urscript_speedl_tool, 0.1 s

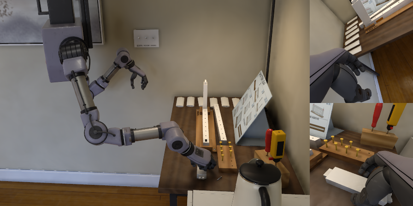R 178 827 1307, 6 91 42, 99 0 -15, 50, tips 15 14 124, 23 79 125, 5 79 125, -11 40 66, -27 38 60. L -125 695 1991, -14 99 2, -97 -13 -19, 42, tips 15 -18 124, 23 -76 126, 5 -75 125, -13 -76 122, -34 -76 109. Base. Camera 853, -1 37 93, 100 3 0

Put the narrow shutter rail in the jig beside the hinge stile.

speedl(in_tool([0.000, 0.000, 0.000, 0.00, 0.00, 0.00]), a=5) # right
rq_move(122) # right
set_thumb([0.000, 0.000, 0.000]) # right
set_index([0.000, 0.000, 0.000]) # right
set_middle([0.000, 0.000, 0.000]) # right
set_ring([0.000, 0.000, 0.000]) # right
set_little([0.000, 0.000, 0.000]) # right
speedl(in_tool([0.000, 0.000, 0.000, 0.00, 0.00, 0.00]), a=5) # left
rq_move(141) # left
set_thumb([0.000, 0.000, 0.000]) # left
set_index([0.000, 0.000, 0.000]) # left
set_middle([0.000, 0.000, 0.000]) # left
set_ring([0.000, 0.000, 0.000]) # left
set_little([0.000, 0.000, 0.000]) # left
set_base([0.000, 0.000, 0.00])
